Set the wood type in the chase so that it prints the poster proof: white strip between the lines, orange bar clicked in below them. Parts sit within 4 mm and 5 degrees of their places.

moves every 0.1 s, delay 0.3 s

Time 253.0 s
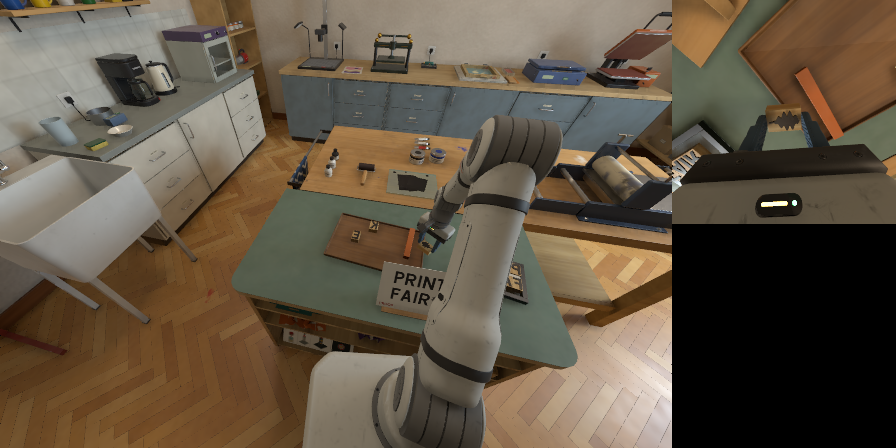C546 R598674382500600500456500590049e572545327

R554506478500538499500
R546506481500532500500
R533506486500523500500
R522505490500515499500
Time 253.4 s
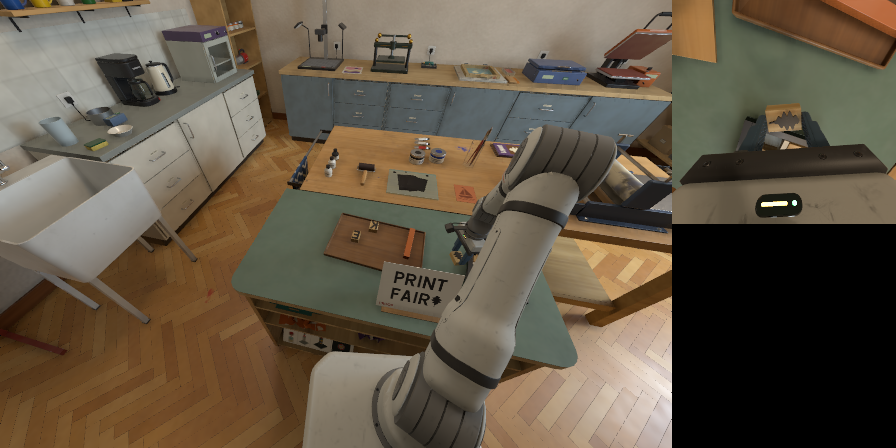C546 R620675373500600500509500600049e586548322

R512503495500508499500
R506502498500504500500
hold
hold
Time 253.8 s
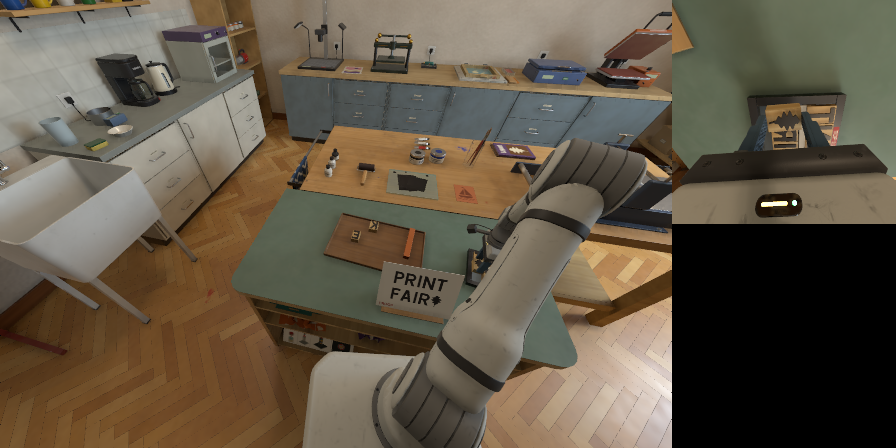C546 R634678367500600500539500592049e593551320

hold
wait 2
R499504500
R499509500
R499509500
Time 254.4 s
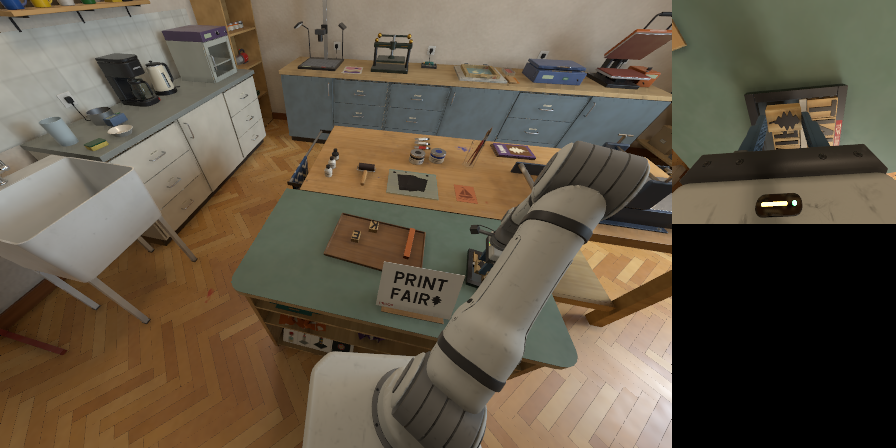C546 R634678367500600500540500591049e593551320

R500506500
R501503499
R503502498
R502502499
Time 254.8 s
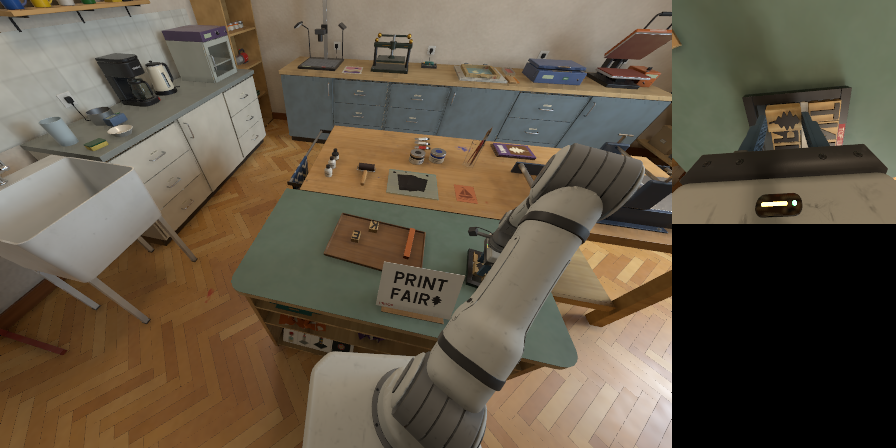C546 R634682367500600500540500591049e594553321

R500504500
R500507500
R500509500
R500507500
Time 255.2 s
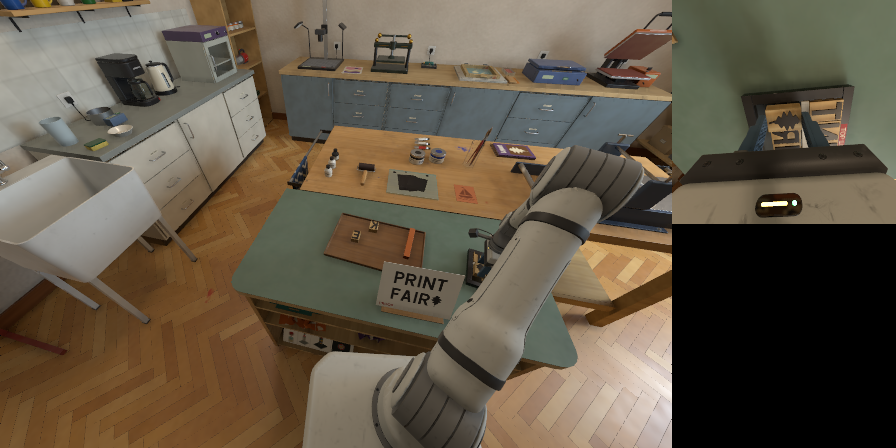C546 R634683367500600500540500591049e595554322

R499505500
hold
hold
R500500500500500500514
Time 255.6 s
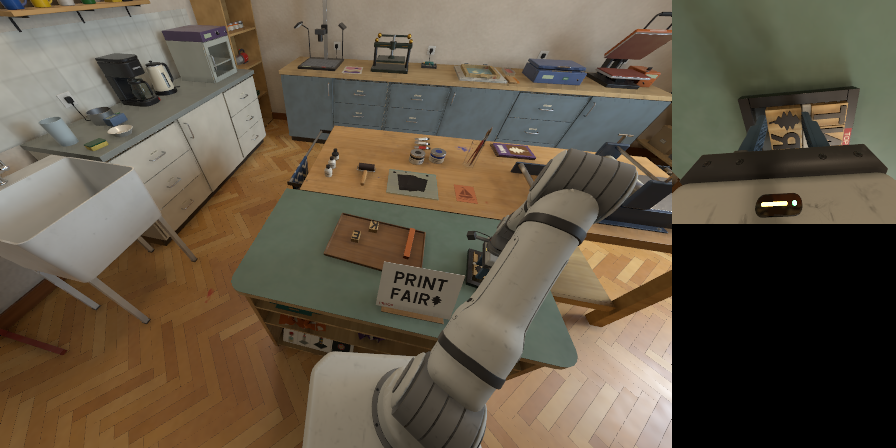C546 R634686367500600500540500591049e596556323

R500500500500500500505
hold
hold
R500499500
R500494500
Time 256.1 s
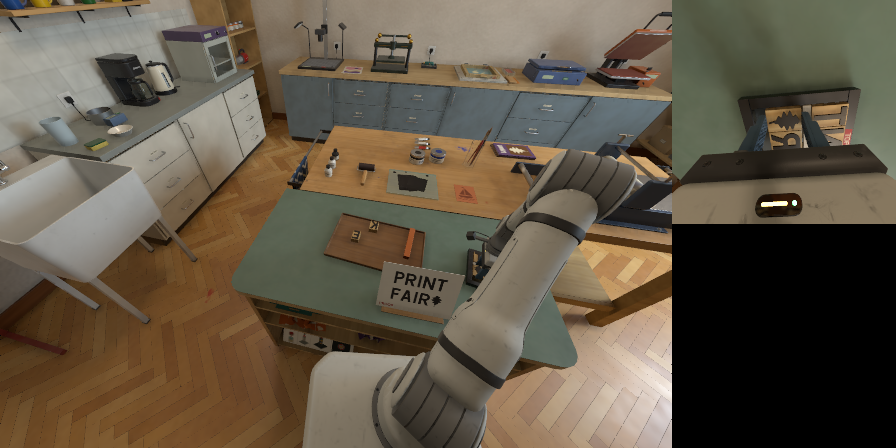C546 R634686367500600500540500592054e596556323

R499487501500499500500
R493483503500494500500
R484483507500488500500
R472485514500478500500
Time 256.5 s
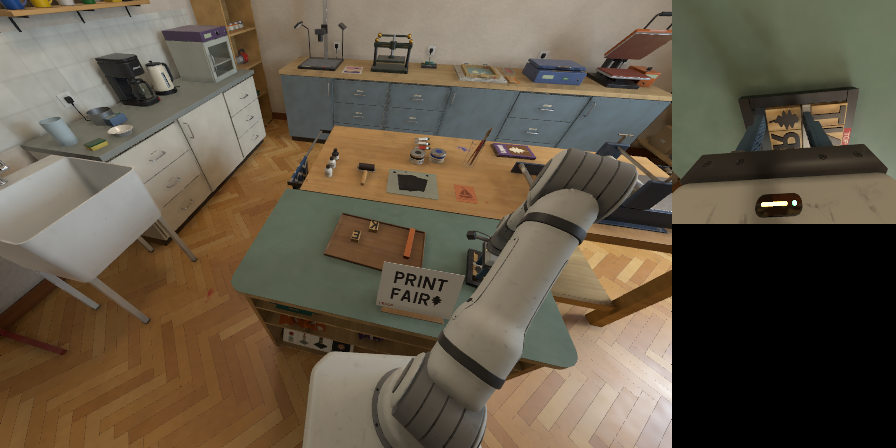C546 R634683367500600500539500592054e595554322

R462487519500470500500
R453487523500463500500
R448489525500459500500
R447490526500458500500
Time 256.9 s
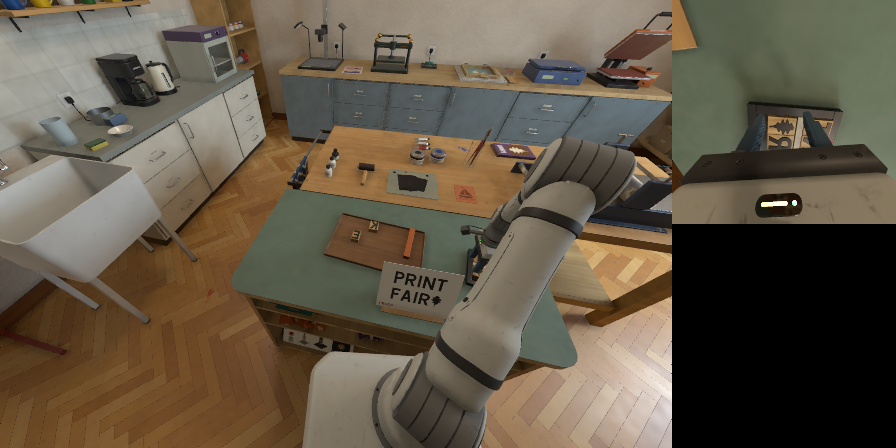C546 R621677374500600500505500600054e587549323

R447493526500458500500
R447494526500458500500
R448496525500458500500
R453498523500463500500
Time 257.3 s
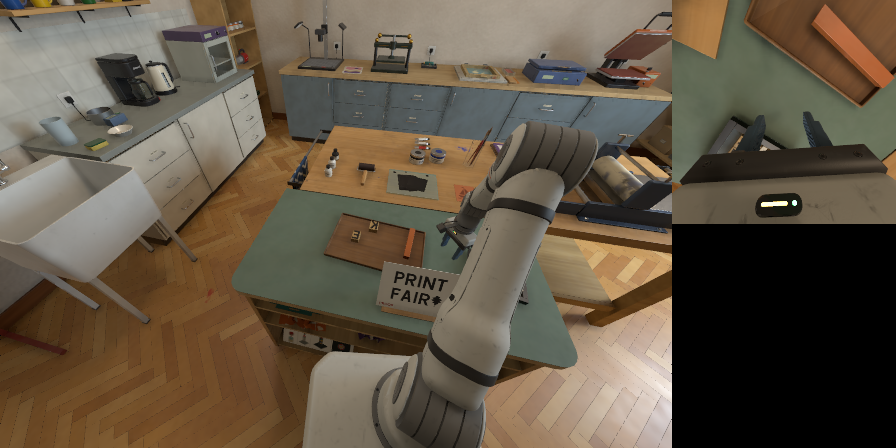C546 R601673383500600500453500588054e574545327

R461501519500469500500
R471502514500477501500
R481502510500484501500
R489502506500491500500
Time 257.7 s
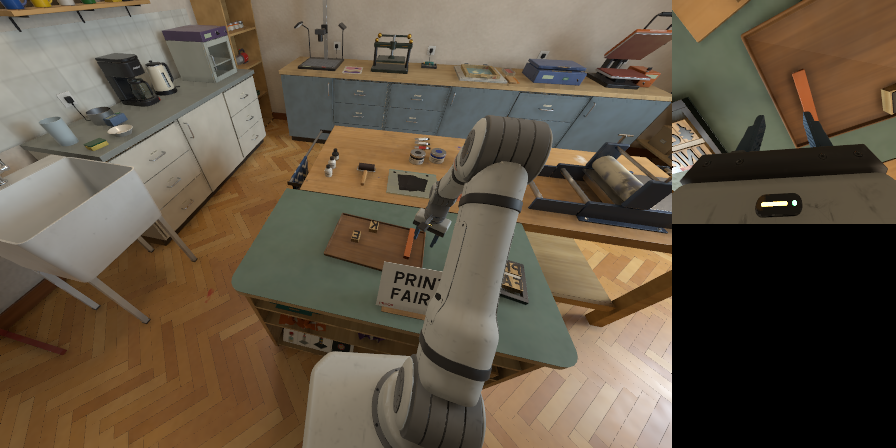C546 R582672393501600500414501551054e563546332

R495502502500496500500
hold
R500500500
hold
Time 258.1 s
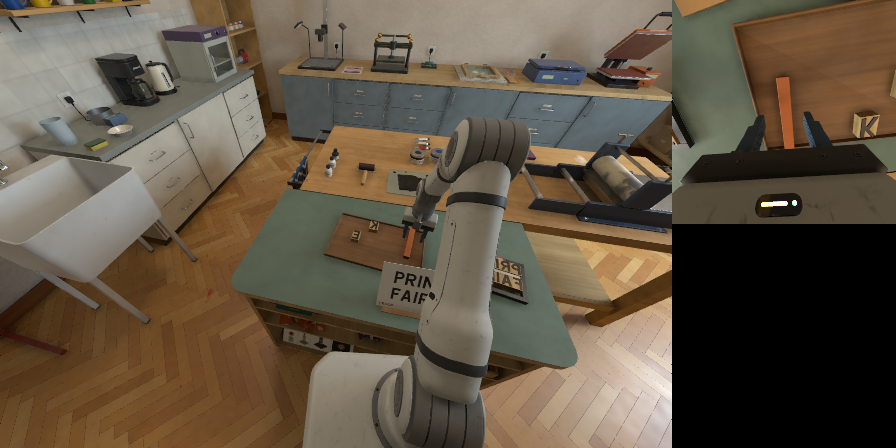C547 R576673395500600500407500536054e560547334

hold
hold
R500502500500500500473
R500506500
R500509500
